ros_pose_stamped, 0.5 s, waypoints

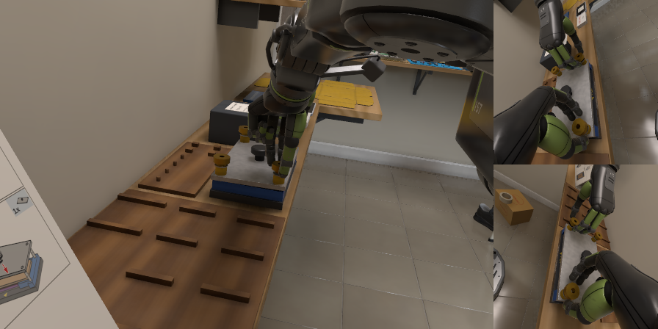R 390 -145 76, -1 -1 -100, 35 94 -1, 32, tips 15 23 124, 24 70 125, 6 70 125, -10 39 63, -21 38 57. L 390 36 77, -1 1 -100, -37 93 1, 32, tips 15 -23 124, 24 -70 125, 6 -70 125, -10 -40 63, -21 -40 56. Base. Camera 330 717 327, 15 -92 -35, -98 -20 10
right_pose: {position: {x: 0.3895, y: -0.1451, z: 0.0756}, orientation: {x: -0.177, y: -0.984, z: 0.003, w: 0.004}}
right_gripper: {position: 0.0316}
right_thumb: {thumb_x: 0.0147, thumb_y: 0.0234, thumb_z: 0.1240}
right_index: {index_x: 0.0238, index_y: 0.0698, index_z: 0.1248}
right_middle: {middle_x: 0.0063, middle_y: 0.0702, middle_z: 0.1250}
right_ring: {ring_x: -0.0100, ring_y: 0.0390, ring_z: 0.0627}
right_little: {little_x: -0.0213, little_y: 0.0384, little_z: 0.0569}
left_pose: {position: {x: 0.3901, y: 0.0358, z: 0.0774}, orientation: {x: 0.188, y: -0.982, z: -0.003, w: 0.003}}
left_gripper: {position: 0.0317}
left_thumb: {thumb_x: 0.0151, thumb_y: -0.0230, thumb_z: 0.1245}
left_index: {index_x: 0.0242, index_y: -0.0697, index_z: 0.1253}
left_middle: {middle_x: 0.0063, middle_y: -0.0696, middle_z: 0.1249}
left_ring: {ring_x: -0.0097, ring_y: -0.0400, ring_z: 0.0634}
left_little: {little_x: -0.0213, little_y: -0.0398, little_z: 0.0556}
base: {forward: 0.0000, left: 0.0000, turn_left: 0.000}

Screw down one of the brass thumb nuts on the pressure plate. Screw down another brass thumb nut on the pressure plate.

right_pose: {position: {x: 0.3878, y: -0.1448, z: 0.0760}, orientation: {x: 0.192, y: -0.981, z: 0.003, w: 0.005}}
right_gripper: {position: 0.0310}
right_thumb: {thumb_x: 0.0149, thumb_y: 0.0235, thumb_z: 0.1241}
right_index: {index_x: 0.0238, index_y: 0.0699, index_z: 0.1248}
right_middle: {middle_x: 0.0062, middle_y: 0.0703, middle_z: 0.1249}
right_ring: {ring_x: -0.0100, ring_y: 0.0401, ring_z: 0.0651}
right_little: {little_x: -0.0211, little_y: 0.0391, little_z: 0.0588}
left_pose: {position: {x: 0.3911, y: 0.0371, z: 0.0774}, orientation: {x: 0.533, y: -0.846, z: -0.005, w: 0.005}}
left_gripper: {position: 0.0319}
left_thumb: {thumb_x: 0.0149, thumb_y: -0.0227, thumb_z: 0.1245}
left_index: {index_x: 0.0242, index_y: -0.0698, index_z: 0.1252}
left_middle: {middle_x: 0.0063, middle_y: -0.0701, middle_z: 0.1257}
left_ring: {ring_x: -0.0097, ring_y: -0.0400, ring_z: 0.0654}
left_little: {little_x: -0.0216, little_y: -0.0397, little_z: 0.0595}
base: {forward: 0.0001, left: 0.0000, turn_left: 0.000}
